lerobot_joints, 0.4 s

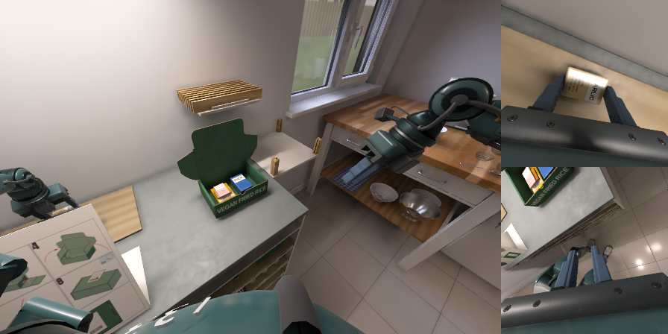R joints 91 53 -78 104 -72 82 -155, 453 -163 276, 1 41 -91, 46 -81 -36, 22. L joints 83 82 -122 50 -70 45 -160, 341 761 38, 17 23 -96, 82 -57 1, 65. Torso joints 500. Base. Head 12 40. Camera 113 18 558, 75 15 -64, 20 -98 0
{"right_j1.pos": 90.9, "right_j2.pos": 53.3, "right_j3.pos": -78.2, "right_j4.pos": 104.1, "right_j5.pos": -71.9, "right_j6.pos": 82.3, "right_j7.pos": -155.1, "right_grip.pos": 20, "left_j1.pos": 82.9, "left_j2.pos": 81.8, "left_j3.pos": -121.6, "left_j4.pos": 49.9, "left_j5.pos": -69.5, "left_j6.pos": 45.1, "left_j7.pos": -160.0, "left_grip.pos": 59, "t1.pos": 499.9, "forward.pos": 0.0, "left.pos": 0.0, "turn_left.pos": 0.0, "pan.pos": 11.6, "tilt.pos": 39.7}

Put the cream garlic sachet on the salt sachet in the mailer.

{"right_j1.pos": 90.9, "right_j2.pos": 53.3, "right_j3.pos": -78.2, "right_j4.pos": 104.1, "right_j5.pos": -71.8, "right_j6.pos": 82.3, "right_j7.pos": -155.2, "right_grip.pos": 20, "left_j1.pos": 97.5, "left_j2.pos": 91.6, "left_j3.pos": -111.6, "left_j4.pos": 64.8, "left_j5.pos": -92.1, "left_j6.pos": 62.8, "left_j7.pos": -149.9, "left_grip.pos": 53, "t1.pos": 499.9, "forward.pos": 0.1, "left.pos": 0.1, "turn_left.pos": 0.0, "pan.pos": 11.6, "tilt.pos": 39.6}
